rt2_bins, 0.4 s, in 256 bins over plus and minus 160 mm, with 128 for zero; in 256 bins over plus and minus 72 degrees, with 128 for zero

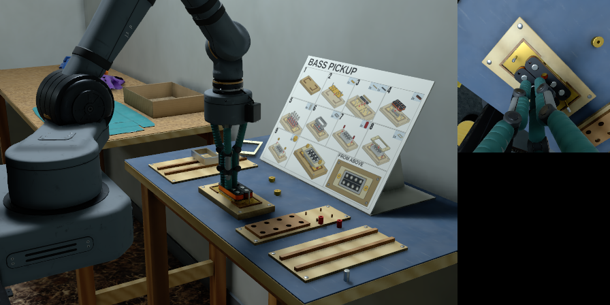R 462 196 47, 0 0 -100, 100 -4 0, 8. Base. Camera -104 -839 493, 46 83 -31, 88 -48 -1

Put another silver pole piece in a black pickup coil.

0 128 128 128 128 128 128 210 128 128 128
